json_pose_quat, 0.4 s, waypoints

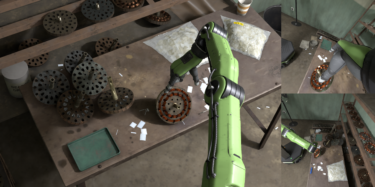R 259 -674 219, -5 15 -99, 80 60 5, 72, tips 15 -12 123, 15 106 124, 6 43 74, -10 40 66. Camera 177 244 1447, 14 -56 -82, -96 -28 3
{"arm": {"position": [0.259, -0.674, 0.219], "rotation": [0.056, -0.443, -0.893, -0.057], "gripper": 0.072, "thumb": [0.015, -0.012, 0.123], "index": [0.015, 0.106, 0.124], "middle": [0.006, 0.043, 0.074], "ring": [-0.010, 0.040, 0.066]}}

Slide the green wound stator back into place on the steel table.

{"done": true}
